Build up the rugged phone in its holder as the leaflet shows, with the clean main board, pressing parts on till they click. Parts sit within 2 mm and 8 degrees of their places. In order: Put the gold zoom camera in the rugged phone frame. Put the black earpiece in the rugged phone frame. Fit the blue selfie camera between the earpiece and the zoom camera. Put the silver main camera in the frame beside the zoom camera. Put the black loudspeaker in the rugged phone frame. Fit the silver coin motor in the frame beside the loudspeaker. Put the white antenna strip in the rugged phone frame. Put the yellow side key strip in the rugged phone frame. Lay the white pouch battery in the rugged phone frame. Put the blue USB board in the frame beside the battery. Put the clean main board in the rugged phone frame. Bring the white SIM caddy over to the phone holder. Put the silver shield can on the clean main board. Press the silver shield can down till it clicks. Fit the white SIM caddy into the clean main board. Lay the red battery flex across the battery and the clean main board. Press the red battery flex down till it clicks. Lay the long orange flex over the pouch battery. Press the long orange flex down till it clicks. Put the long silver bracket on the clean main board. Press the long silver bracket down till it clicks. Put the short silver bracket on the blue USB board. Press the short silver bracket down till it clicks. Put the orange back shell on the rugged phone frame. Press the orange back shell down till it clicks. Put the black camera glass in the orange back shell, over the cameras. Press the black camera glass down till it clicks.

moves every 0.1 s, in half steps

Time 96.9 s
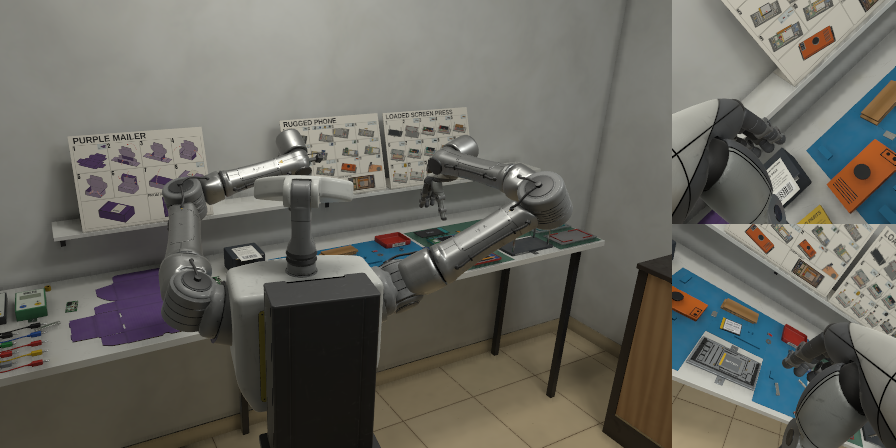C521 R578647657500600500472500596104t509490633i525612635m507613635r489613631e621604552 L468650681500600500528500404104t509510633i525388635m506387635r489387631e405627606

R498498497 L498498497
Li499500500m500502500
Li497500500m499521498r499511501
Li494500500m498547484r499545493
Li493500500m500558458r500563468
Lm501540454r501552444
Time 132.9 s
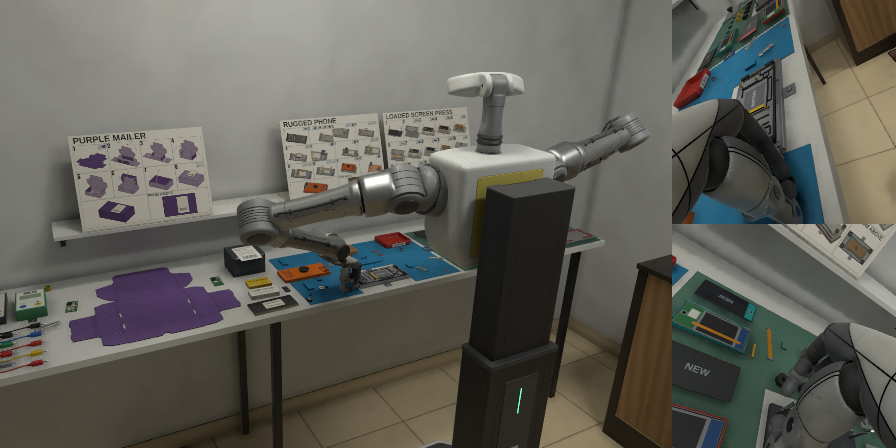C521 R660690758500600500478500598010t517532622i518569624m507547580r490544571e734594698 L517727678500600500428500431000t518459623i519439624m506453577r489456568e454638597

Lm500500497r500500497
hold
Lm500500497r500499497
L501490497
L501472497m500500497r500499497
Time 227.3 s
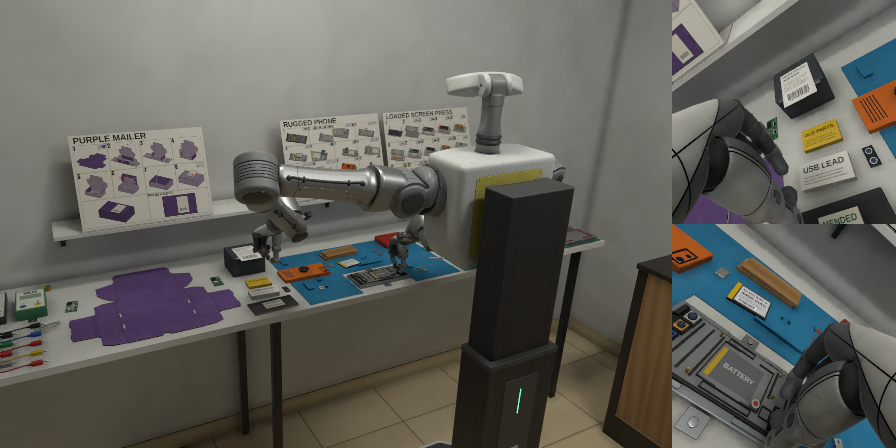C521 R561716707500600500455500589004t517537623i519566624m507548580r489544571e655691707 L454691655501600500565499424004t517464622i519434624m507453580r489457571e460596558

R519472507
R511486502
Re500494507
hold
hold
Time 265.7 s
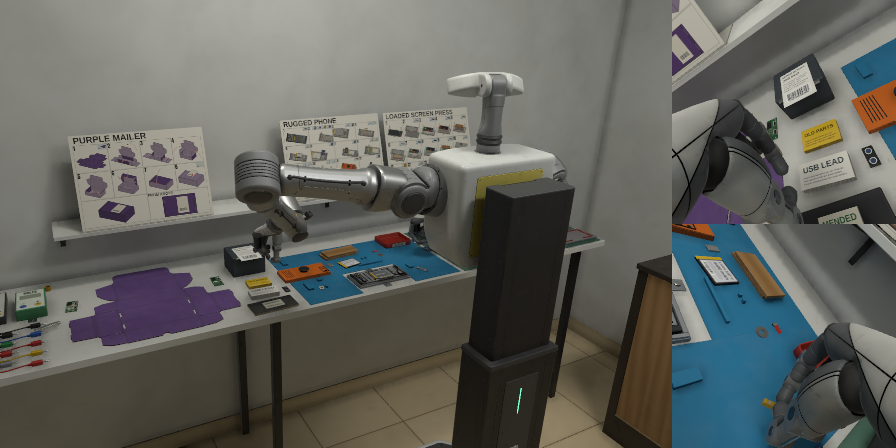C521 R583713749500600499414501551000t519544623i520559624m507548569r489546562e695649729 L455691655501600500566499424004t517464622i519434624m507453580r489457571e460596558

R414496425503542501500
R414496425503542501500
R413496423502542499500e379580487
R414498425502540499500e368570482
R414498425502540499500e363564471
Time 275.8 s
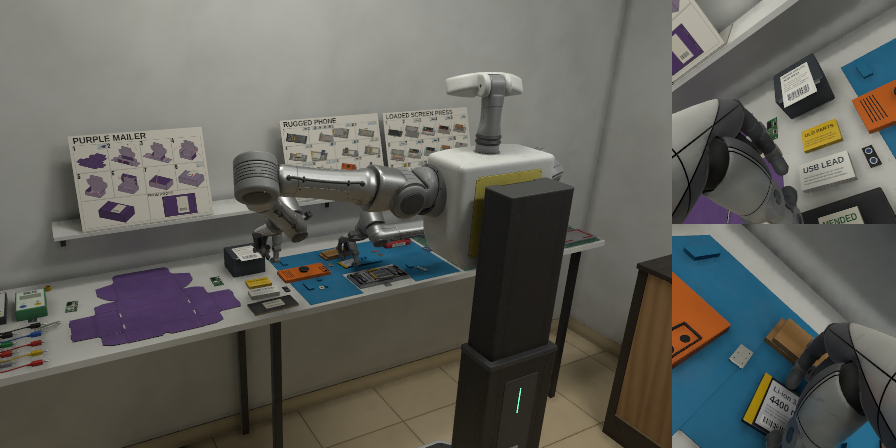C521 R517727732500600500441500581028t514519623i517580623m507547576r489544567e622676717 L454691655501600500565499424004t517464622i519434624m507453580r489457571e460596558

R502496499m500500497r500500497
R502484499m500500497r500501497
R505468497e501486512
R520454487500502500500i500494499m500500497r500501498e510488515
R537448473500506500500e521498510
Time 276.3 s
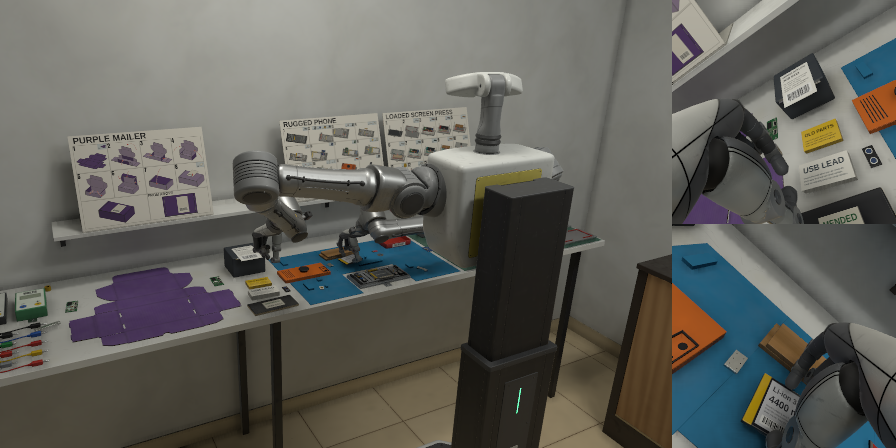C521 R518721731500600500441500581028t514519623i517580623m507547571r489545562e623674718 L454691655501600500565499424004t517464622i519434624m507453580r489457571e460596558

R558454454500510500500m500501497r500501498e533512502
R574464441500512500500e540522495
R581476434499514498500e542528487
R581484434499514498500e540530481
R574490441499512498500e534528479
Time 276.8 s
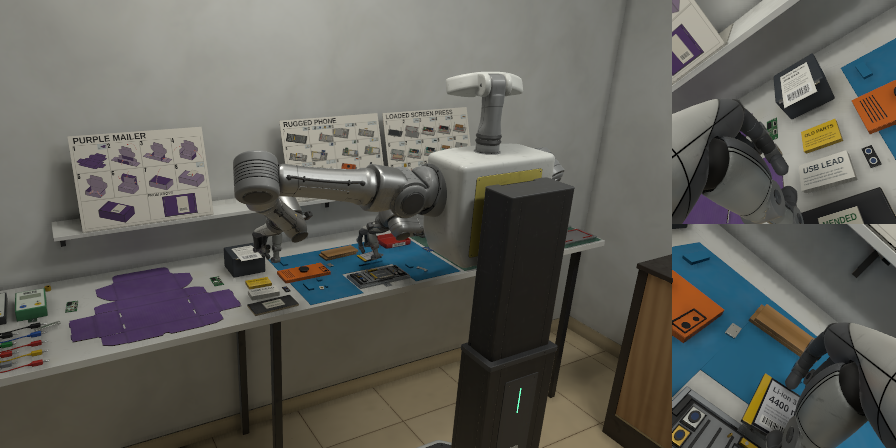C521 R536713716499600500450499587029t514519623i517580624m507548568r489546560e634680716 L455691655501600500565500424004t517464622i519434624m507453580r489457571e460596558

R562496452499510498500e527524482
R547498462
R533498473501506497500
R519498485
hold
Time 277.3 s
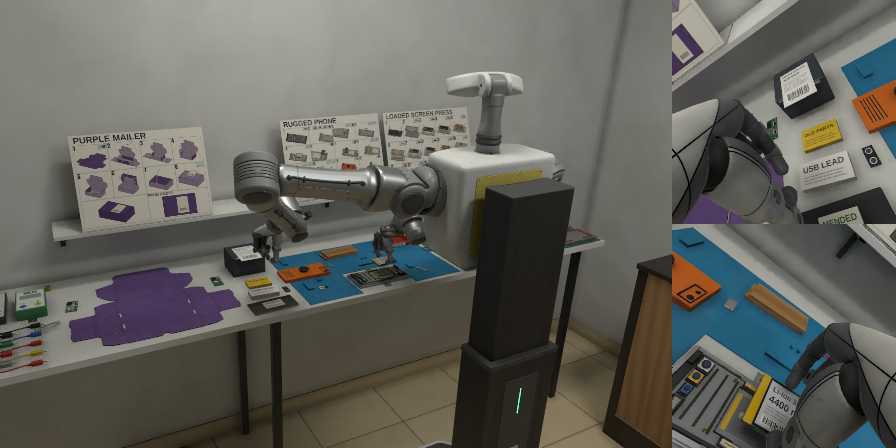C521 R547712708499600501456499590029t514519623i517580624m507548568r489546560e639685713 L454691655501600500566499424004t517464622i519434624m507453580r489457571e460596558

hold
hold
R499510498498498501500
R496520493
R496530493499498503500
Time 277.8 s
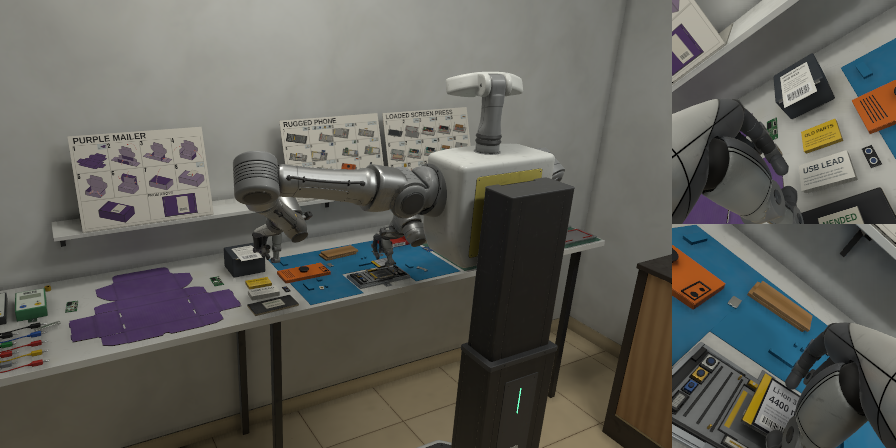C521 R546715707499600500455500589029t514519623i517580624m507548568r489546560e640685712 L454691655501600500565500424004t517464622i519434624m507453580r489457571e460596558

R497532495499500503500
R498532497
R501526497499500503500
R503518498
R504512499e502498503
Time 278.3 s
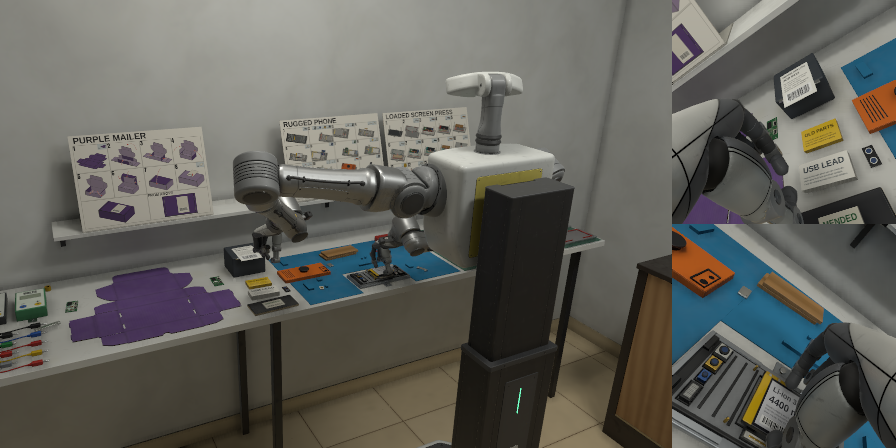C521 R545722706498600499455500589029t514519623i517580624m507548568r489546560e641688710 L454691655501600500565499424004t517464622i519434624m507453580r489457571e460596558

R503506501
R501502502
R501500497
hold
hold
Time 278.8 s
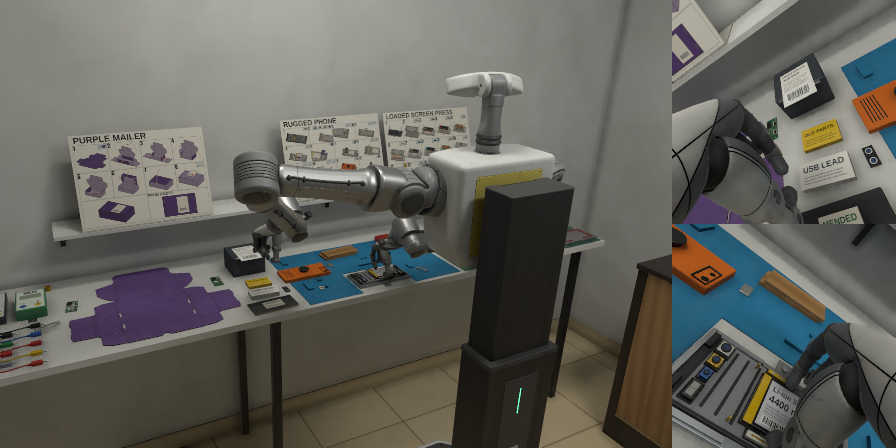C521 R545723706498600499455500589029t514519623i517580624m507548568r489546560e641687710 L454691655501600500565500424004t517464622i519434624m507453580r489457571e460596558

R501500497
hold
R499500498498500501500
R499500498498500504500
R501500497
R503500498499500503500
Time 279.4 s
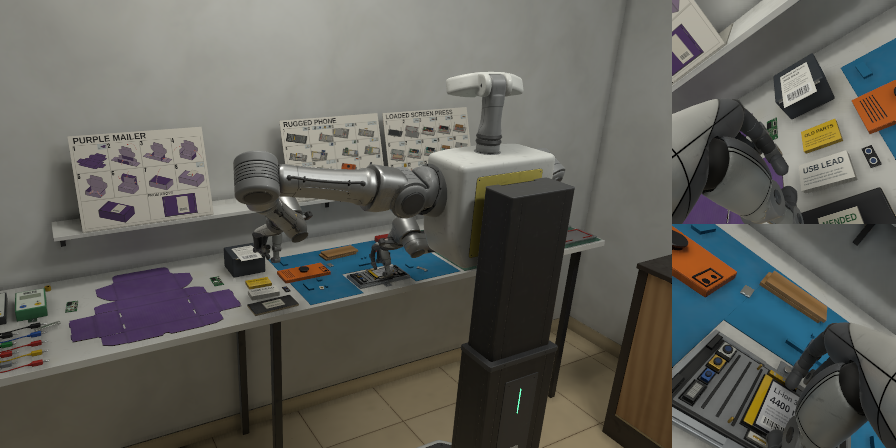C521 R544723706496600498455500589029t515519623i517581624m507548568r489546560e642688710 L455691655501600500565500424004t517464622i519434624m507453580r489457571e460596558

hold
hold
Rt501504499i501495499r500501500
Rt500501500i500498500
R502500499t500500501i500501500r500499500
Rt500499501r500499500
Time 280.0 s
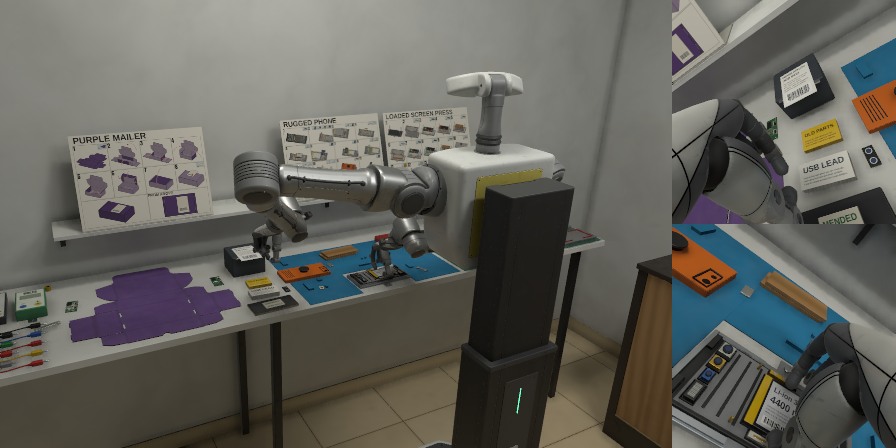C521 R544723706496600498455500589029t515520623i516581624m507548568r489546560e642688710 L454691655501600500566500424004t517464622i519434624m507453580r489457571e460596558

Rt500498502i500501500
Ri500502500
Rt500497502
R503494498t499496502
R503486498t499496502
R504474499t499496502
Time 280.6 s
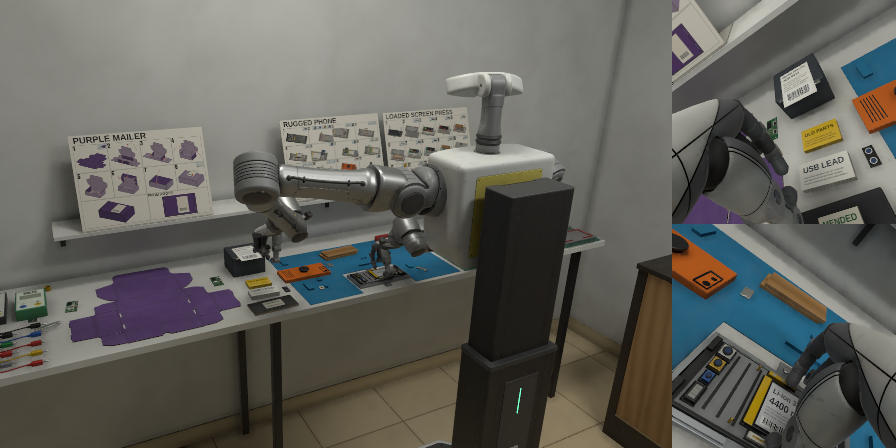C521 R544722706496600498455500589032t514517625i516583624m507548568r489545560e642688710 L454691655501600500566499424004t517464622i519434624m507453580r489457571e460596558

R507466503502500499500t500500499i500501501m500499504r500499504
R513462506502500496500m500499506r500499506
R517462508504500495500t501502498m500500506r500499507
R517470508503500493500t500501499m500500507r500499506e494484516
R513480506t500500499m500500506r500499505
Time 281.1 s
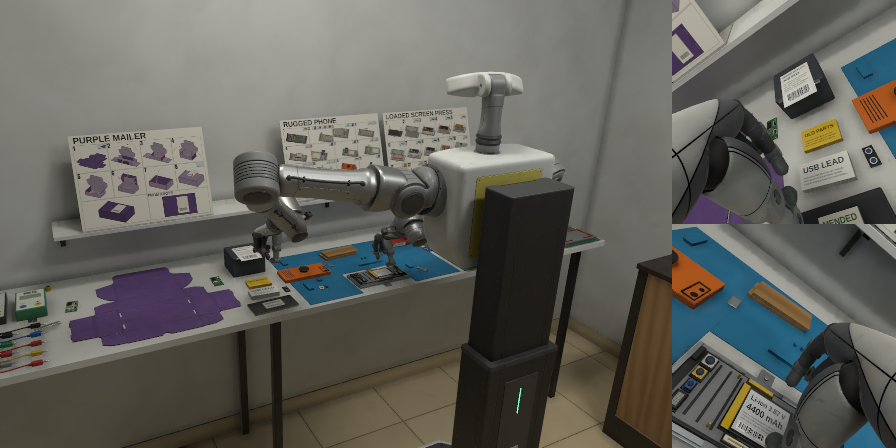C521 R547714707499600500455500589032t514518624i516584625m507547575r490544568e641685713 L454691655501600500565500424004t517464622i519434624m507453580r489457571e460596558

R508488502
Rm500500502
hold
Rm500500501
R504498502t500501499i500498499
R509496511500492500500t501505499i500495499
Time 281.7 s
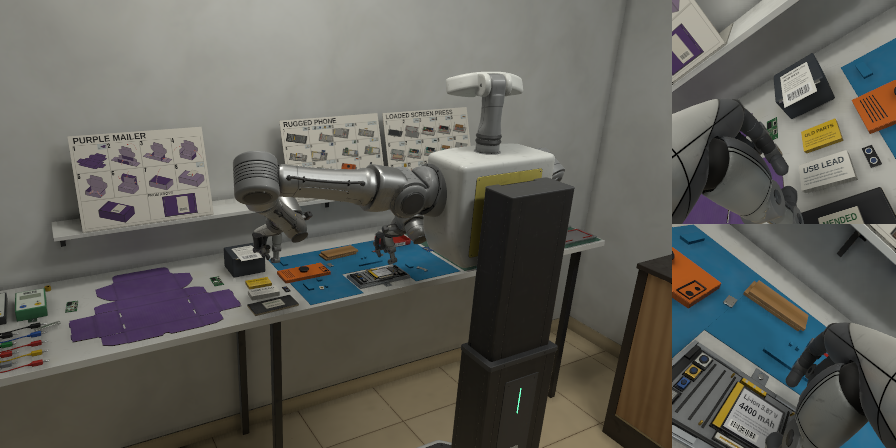C521 R548712708500600500454500589031t514518623i516583624m507547580r490543571e641684714 L454691655501600500565499424004t517464622i519434624m507453580r489457571e460596558

R519494521500484500500t502508499i501492499
R533492538500474500500t501509499i500496499
R542492552500464500500t500503500i500496500
R552494564500456500500t500498500i501497500e600440553
R557498570498450501500t500499500i500497500e611426551
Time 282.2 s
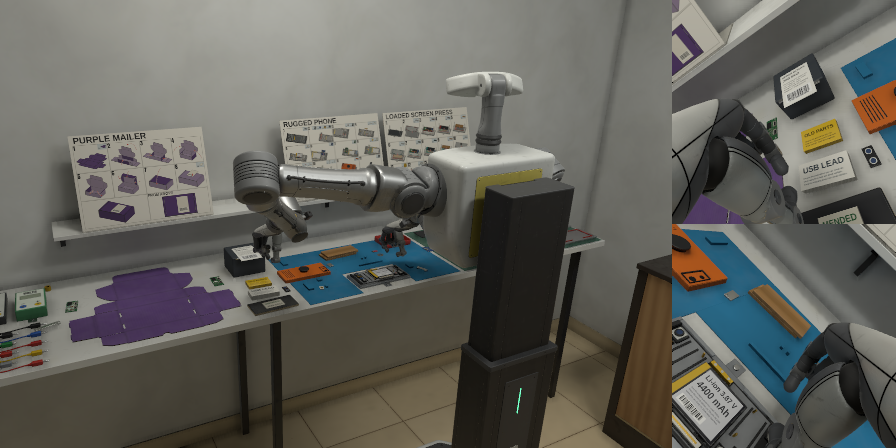C521 R556711719501600500433501574021t515525622i517576624m507547580r490543571e658675723 L454691655501600500565500424004t517464622i519434624m507453580r489457571e460596558

R559498574499448503500i500499500e613418543
R560496575499446503500t500505499i500497499m500500499r500500499
R560498575498446501500t500501500i500499500m500499500r500500501
R560500575498448501500i500499500m500500501
R560500575498448501500t500501500i500501500m500500501r500500501
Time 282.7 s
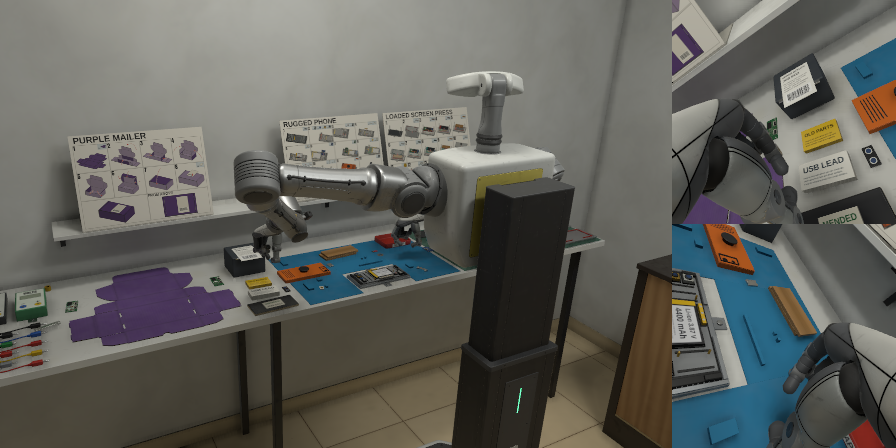C521 R572711740501600500404501530018t516526622i517574623m507547580r490543572e683653732 L454691655501600500565500424004t517464622i519434624m507453580r489457571e460596558

R561500577498448501500
R561500577498448501500
R559502578498448501500
R560502580498448501500
R558504577500450500500
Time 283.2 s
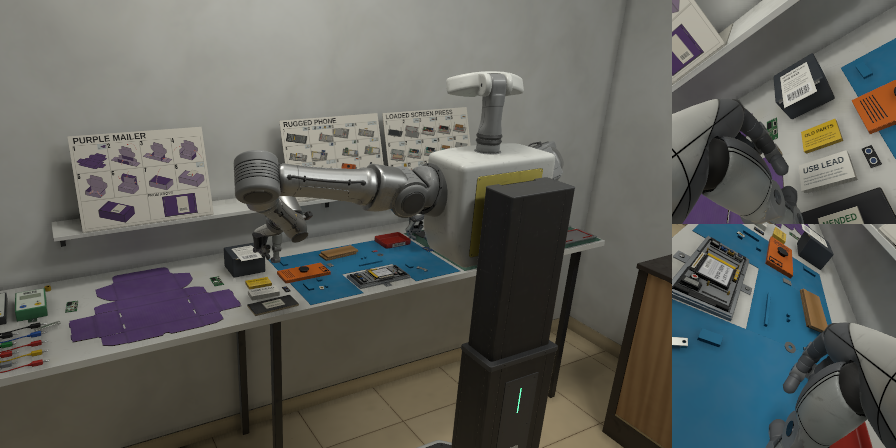C521 R588713761500600501402501482017t516528622i518574623m507547581r490543572e687626739 L454691655501600500565500424004t517464622i519434624m507453580r489457571e460596558

R549504563498454501500
R542508552497460499500
R532512537497470499500
R521512524499480498500
R512508511
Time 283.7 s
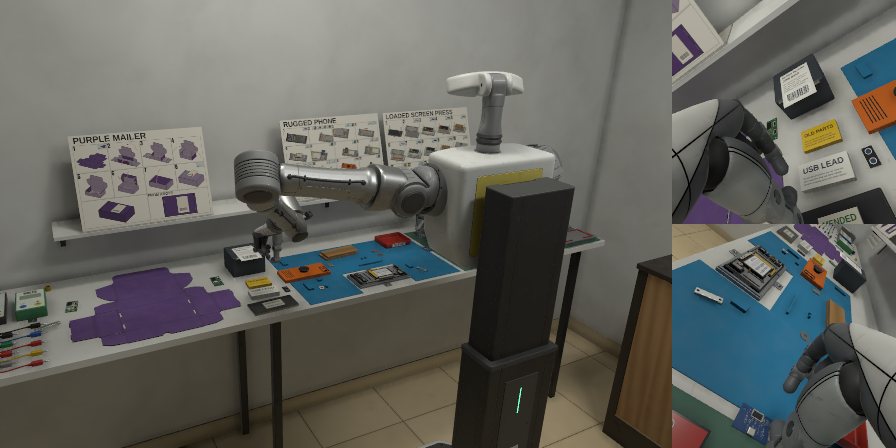C521 R596715772500600500410500456017t516528622i518574623m507547581r490543572e683629740 L455691655501600500565500424004t517464622i519434624m507453580r489457571e460596558

hold
R502500499500500500500
hold
hold
R506482498500504500500
R514466496500510500500
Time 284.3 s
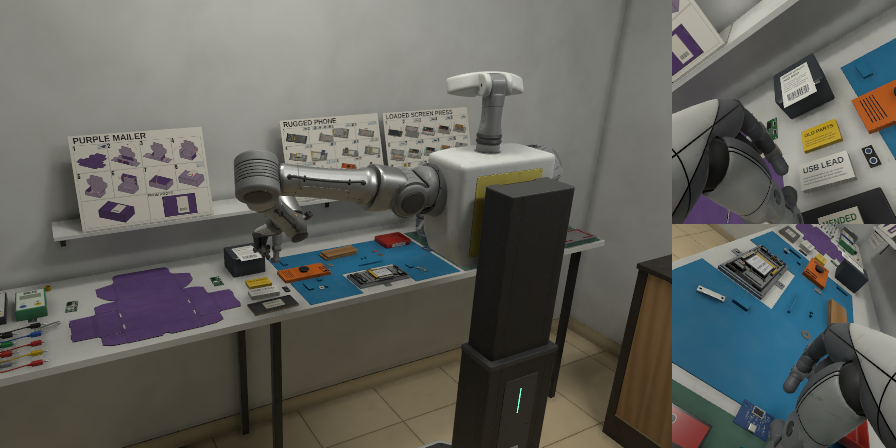C521 R596715772500600500410500456017t516528622i518574623m507547581r490543572e683629740 L454691655501600500565499424004t517464622i519434624m507453580r489457571e460596558

R532454493500524500500
R548454489500536500500
R565454486500548500500
R573460483500556500500
R577466482500560500500
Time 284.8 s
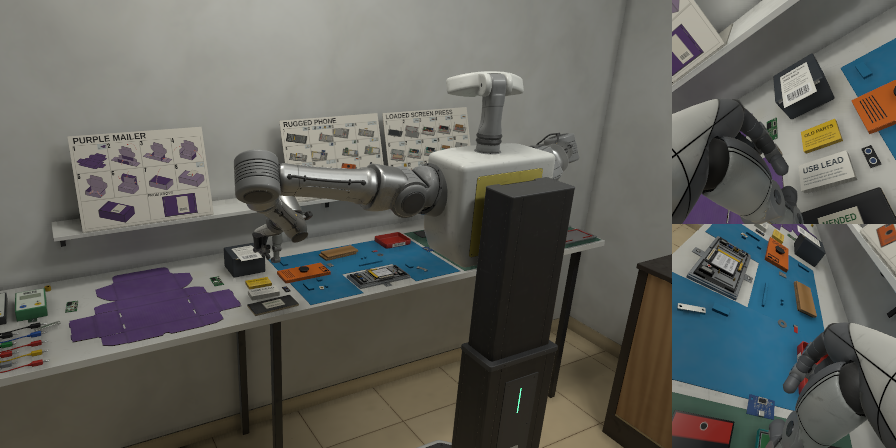C521 R609703769501600500400501491017t516528622i518574623m507547581r490543572e701616733 L455691655501600500565500424004t517464622i519434624m507453580r489457571e460596558

R577470482501562502500
R576472481501562502500
R576476481499562503500
R576478481498564501500
R579480481500564500500
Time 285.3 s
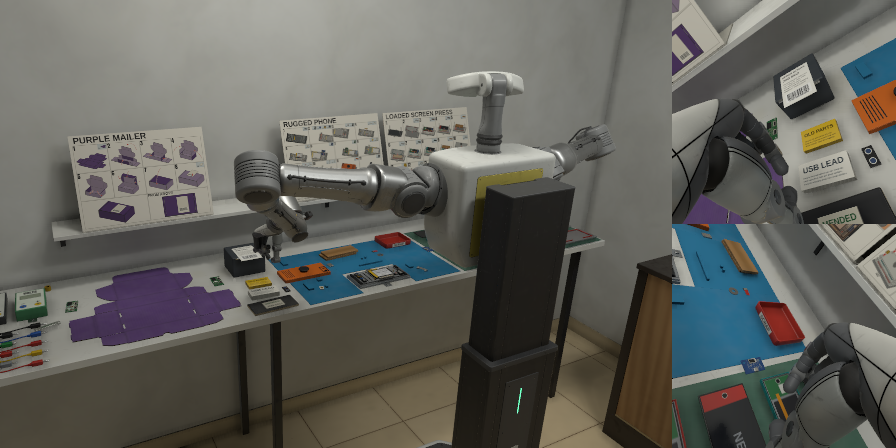C521 R629696765500600500411500545017t516528622i518574623m507547581r490543572e722607717 L455691655501600500565500424004t517464622i519434624m507453580r489457571e460596558

R580482483501564502500
R578484484501562502500
R578486484500564500500
R578486484499564498500
R570488487502556499500
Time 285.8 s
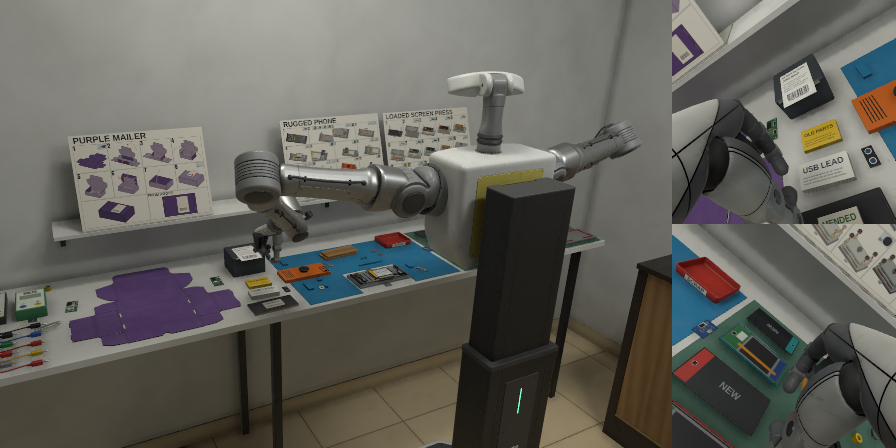C521 R649692760500600500450500587017t516528622i518574623m507547581r490543572e732600702 L455690655501600500565500424004t517464622i519434624m507453580r489457571e460596558

R563490489502548499500
R547494491499538498500
R532496493499526498500
R517498496500514500500
hold
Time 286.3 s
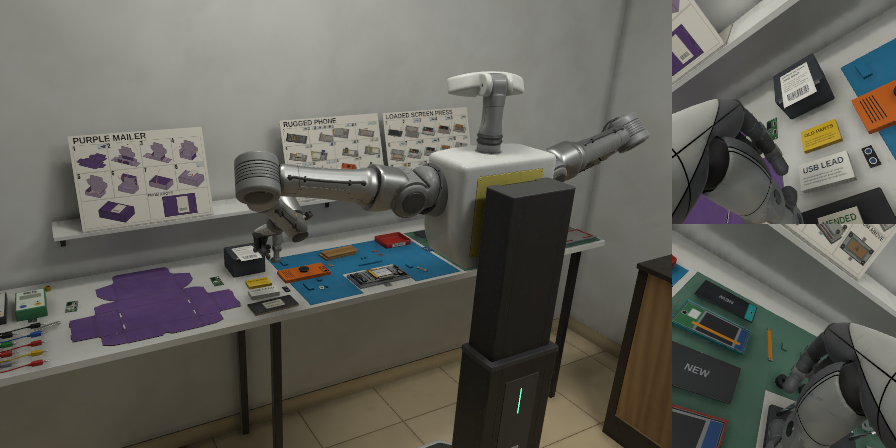C521 R660690758500600500478500598017t516528622i518574623m507547581r490543572e734595698 L455691655501600500566500424004t517464622i519434624m507453580r489457571e460597558

hold
R502498499
B501499500
B507493500
B517482500
B525473500
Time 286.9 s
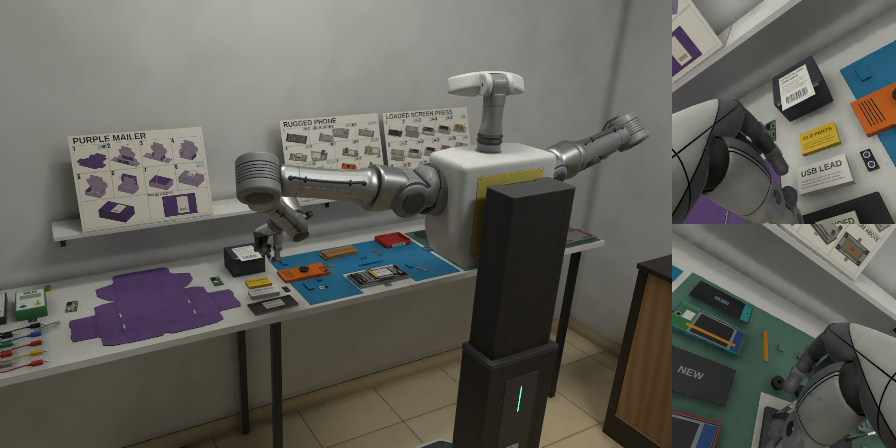C521 R661689761500600501478499598017t516528622i518574623m507547581r490543572e735595702 L455691658501600501565500424004t517464622i519434624m507453580r489457571e462597563

B529470500
B525474500
B515484500
hold
hold
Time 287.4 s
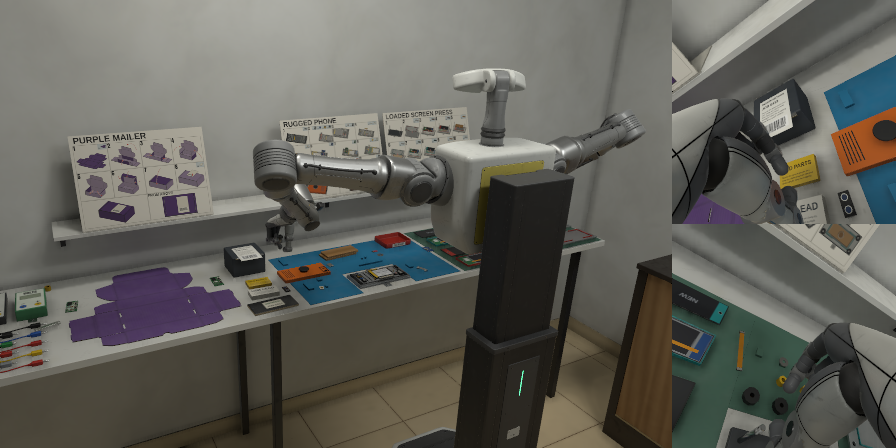C521 R667691778499600499478500598017t516528622i518574623m507547581r490543572e740594716 L462690675500600499565499424004t517464622i519434624m507453580r489457571e467596576

hold
hold
hold
hold
hold
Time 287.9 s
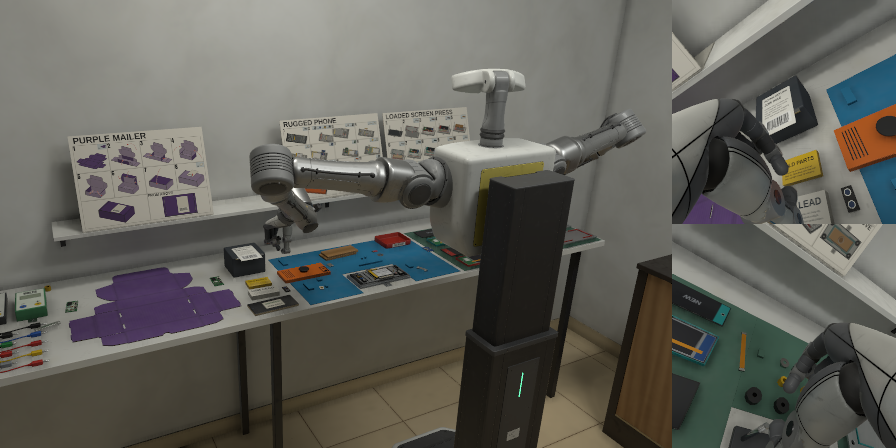C521 R666690777500600500478500598017t516528622i518574623m507547581r490543572e740595716 L461691673501600500566499424004t517464622i519434624m507453580r489457571e466597576

hold
hold
hold
L514500510500506500500t500502500i499498500
L532500522500512500500t499506500i499495500
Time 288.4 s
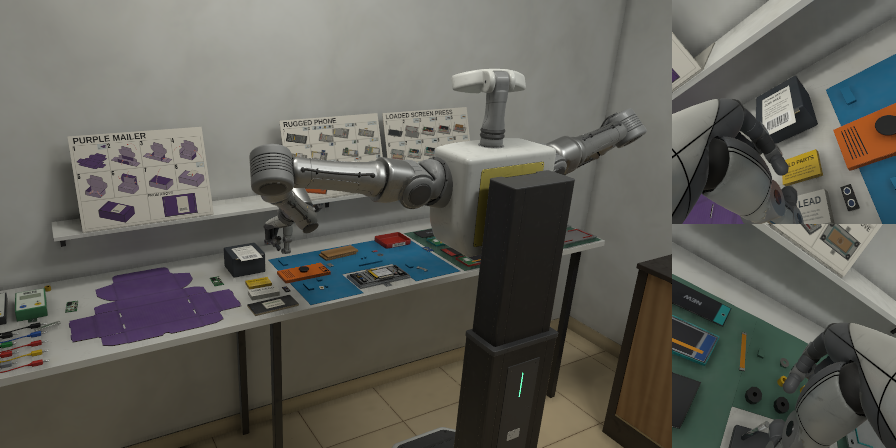C521 R666690776500600500478500598017t516528622i518574623m507547581r490543572e740595716 L462691673501600500564500423005t517464622i519433624m507453580r489457571e466597576

L550502536500518500500t499508500i499493500
L566504545500524500500
L580504555500530500500
L587506562500534500500
L592506566500536500500
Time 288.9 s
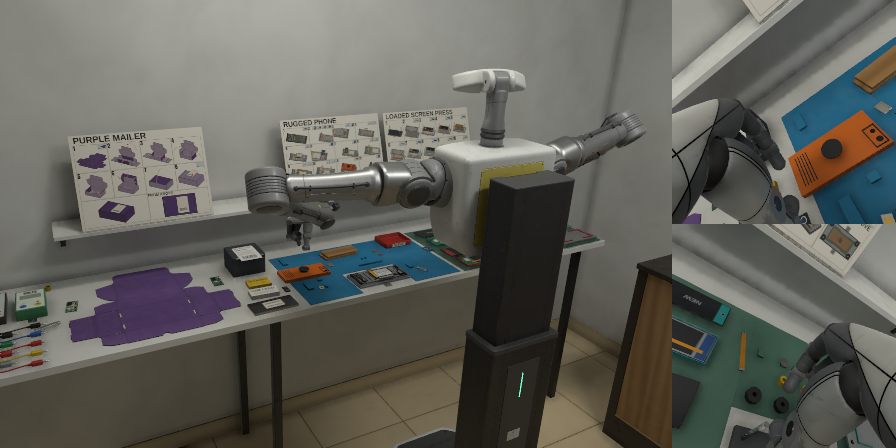C521 R666690776500600500478500598017t516528622i518574623m507547581r490543572e740594716 L480692686500600499545499411016t516472622i518427624m507453580r489457571e462614584

L593506568502536499500e486576572
L592506566502534499500
L592506566502536499500
L592508566502536499500
L592508566500536500500
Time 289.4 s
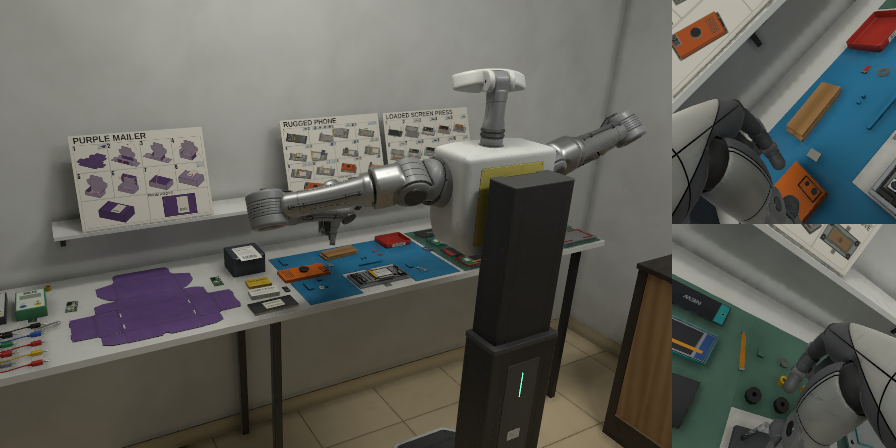C521 R666690776500600500478500598017t516528622i518574623m507547581r490543572e740594716 L504694704500600500514500401016t516472622i518427624m507453580r489457571e460633604

L591508564500534500500
L591506564502534499500e513542599
L591508564502536499500e517532602
L591508564502536499500e523526603
L591510564502534499500
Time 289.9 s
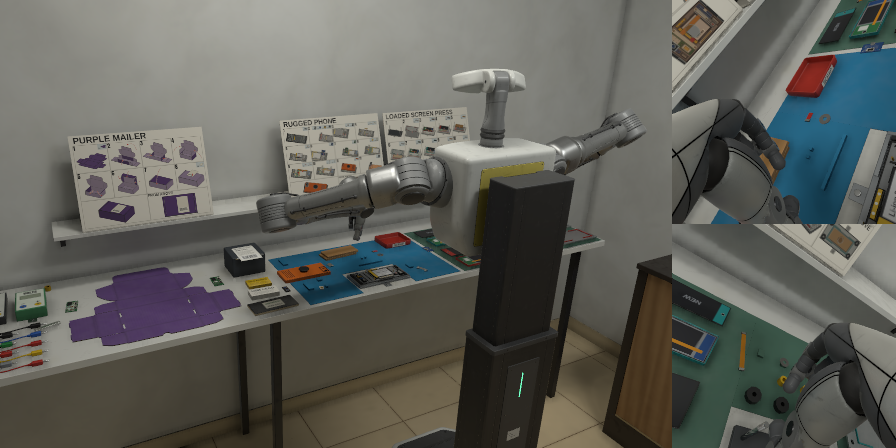C521 R666690776500600500478500598017t516528622i518574623m507547581r490543572e740594716 L528697722500600499481499402016t516472622i518427624m507453580r489457571e464644631

L591510564502534499500
L589510565502536499500
L589510565502536499500
L589512565502534499500
L588512564502534499500
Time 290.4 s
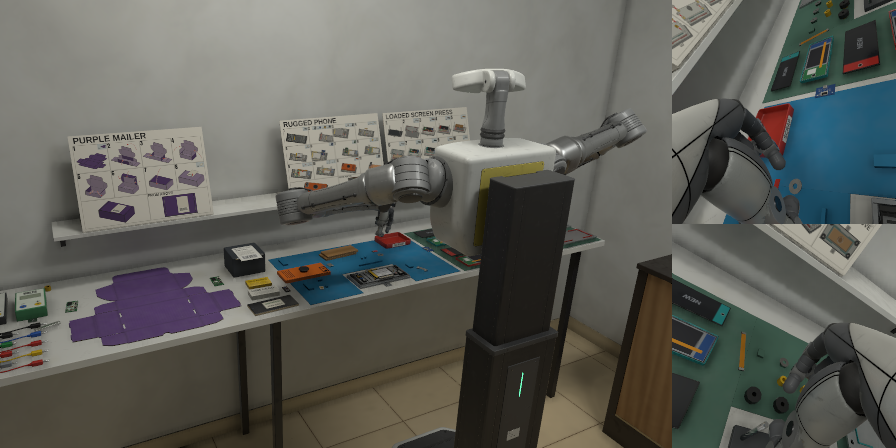C521 R667690776500600500478500598017t516528622i518574623m507547581r490543572e740594715 L552700740499600499451499413016t516472622i518427624m507453580r489457571e475647658

L587514562501534497500e558490594
L588514564501534497500e561484592
L588516564502534499500
L589518565503534498500
L587522565503534498500
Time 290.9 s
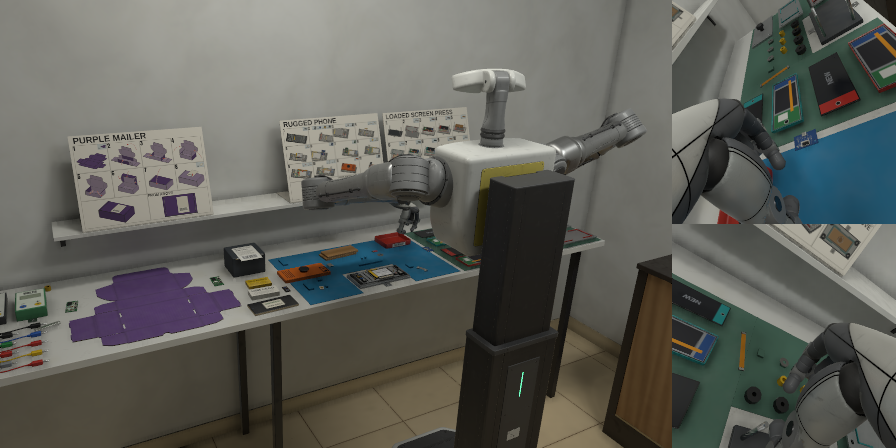C521 R667690776500600500478500598017t516528622i518574623m507547581r490543572e740594715 L576705758499600499426499433016t516472622i518427624m507453580r489457571e493644683

L584526562502532499500
L575526555502528499500
L563528547502524499500
L541530533503516498500
L523528516503510498500
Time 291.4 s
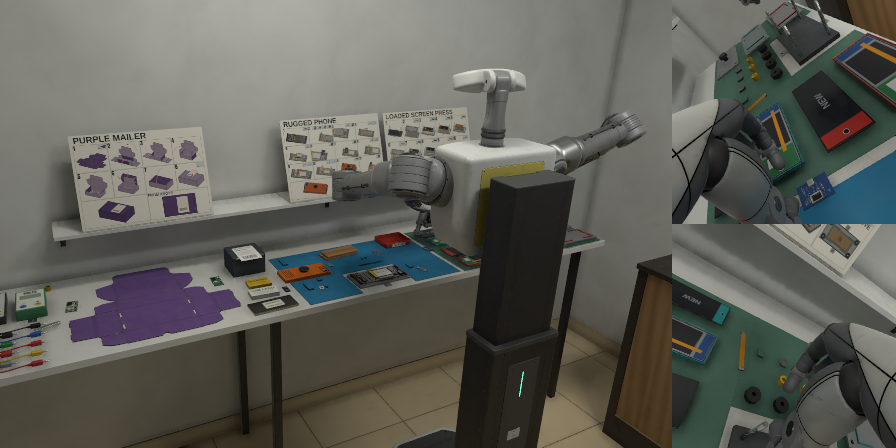C521 R667690777500600500478500598017t516528622i518574623m507547581r490543572e740594715 L594713771499600499412499452016t516472622i518427624m507453580r489457571e515643698

L506518506502504499500
hold
hold
hold
L501498497
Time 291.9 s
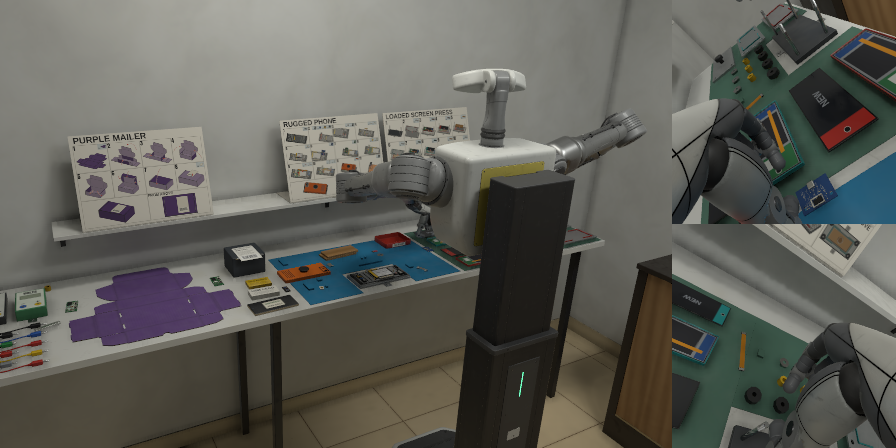C521 R666690776500600500478500598017t516528622i518574623m507547581r490543572e740594715 L596716773500600500411500455016t516472622i518427624m507453580r489457571e517644698

hold
L498498497
hold
hold
L499496496
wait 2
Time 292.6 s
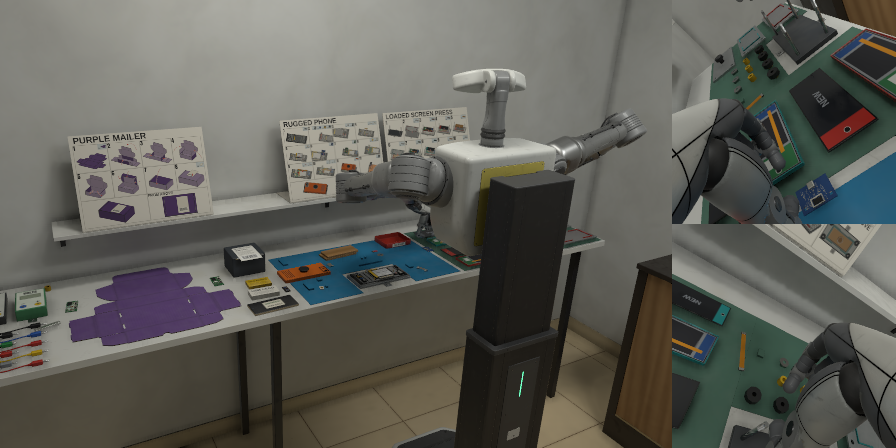C521 R667690776500600500478500598017t516528622i518574623m507547581r490543572e740594715 L596716773500600500411500455016t516472622i518427624m507453580r489457571e517644698

L503510491
L506520484
L507530481
L506532487
L503534491
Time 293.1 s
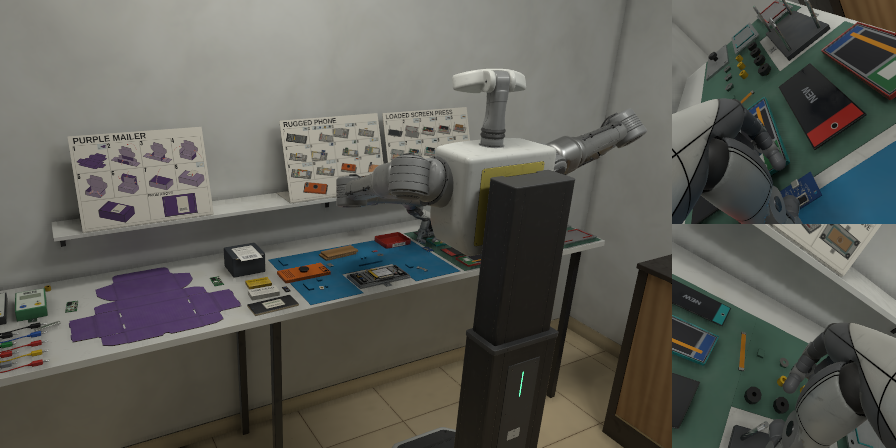C521 R667690776500600500478500598017t516528622i518574623m507547581r490543572e740594715 L597722770500600500411500455016t516472622i518427624m507453580r489457571e518648697

L501530494e516512502
L498520497
L498512497
Li499499500
L501502497i499498500
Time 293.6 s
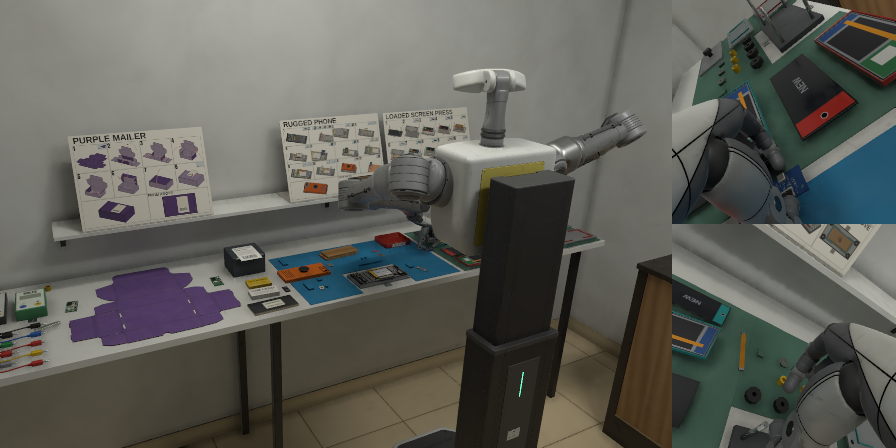C521 R667690776500600500478500598017t516528622i518574623m507547581r490543572e740594715 L597727770500600500411500455016t516472622i518427623m507453580r489457571e519650696

L501500497
hold
hold
Li499497501
hold
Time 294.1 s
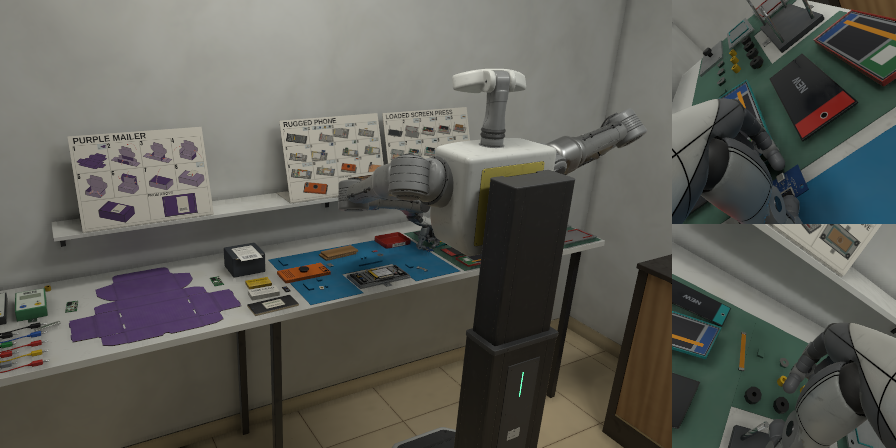C521 R666690776500600500478500598017t516528622i518574623m507547581r490543572e740594715 L597727770500600500411500455016t516472622i518427623m507453580r489457571e519650696

Lt501498500i500500501
Lt501495500i500504501
Lt501495500
Lt501495500i501505500
Lt501495500i501505500
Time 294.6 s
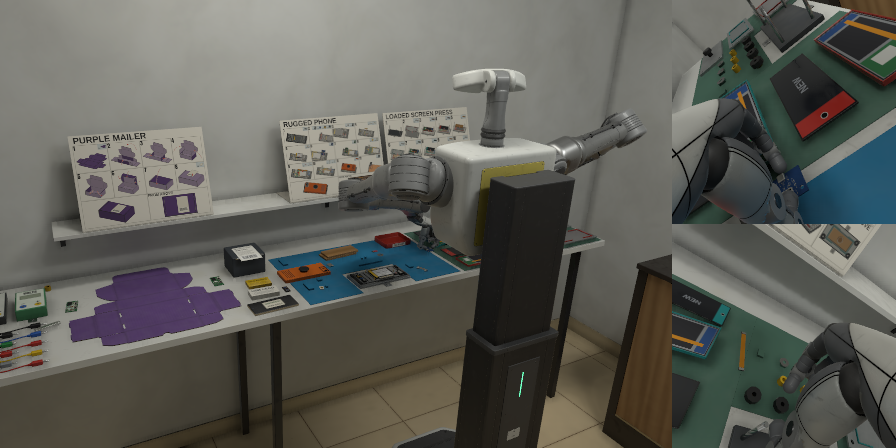C521 R667690776500600500478500598017t516528622i518574623m507547581r490543572e740594715 L597727770500600500411500455010t517468623i518431624m507453580r489457571e519650696

Lt500497499i500503499
Lt501494498i501505498m500500497r500499497
Lr500500497
Lt501493498i501506498m500500496r500500497
Lt501493498m500500497r500500497
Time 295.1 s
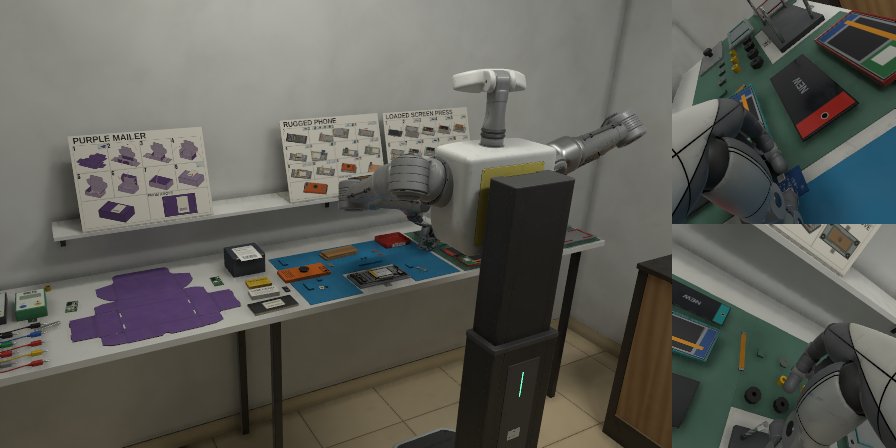C521 R667690776500600500478500598017t516528622i518574623m507547581r490543572e740594715 L597727770500600500411500455009t517468623i519431624m507453577r489456568e519650696

Lt501493498m500500497r500500497
Lt501493498m500500497r500499497
hold
L498496497t501493498m500500497r500499498
L498480497
